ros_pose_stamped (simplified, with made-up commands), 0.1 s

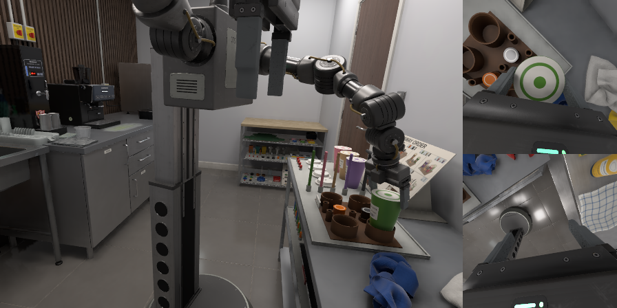R 372 -513 460, 0 0 -100, 0 -100 0, 110. L 639 30 148, 26 27 -93, 71 -71 0, 90. Base. Camera 462 -822 463, -37 89 -27, 92 39 5
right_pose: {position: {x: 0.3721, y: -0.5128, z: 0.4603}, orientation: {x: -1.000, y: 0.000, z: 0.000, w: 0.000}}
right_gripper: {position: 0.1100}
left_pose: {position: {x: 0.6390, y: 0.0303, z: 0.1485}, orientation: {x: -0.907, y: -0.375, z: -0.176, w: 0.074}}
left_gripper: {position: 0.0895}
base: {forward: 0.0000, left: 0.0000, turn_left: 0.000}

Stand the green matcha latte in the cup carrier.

right_pose: {position: {x: 0.3715, y: -0.5126, z: 0.4605}, orientation: {x: -1.000, y: 0.000, z: 0.000, w: 0.000}}
left_pose: {position: {x: 0.6382, y: 0.0301, z: 0.1453}, orientation: {x: -0.907, y: -0.375, z: -0.176, w: 0.074}}
left_gripper: {position: 0.0797}
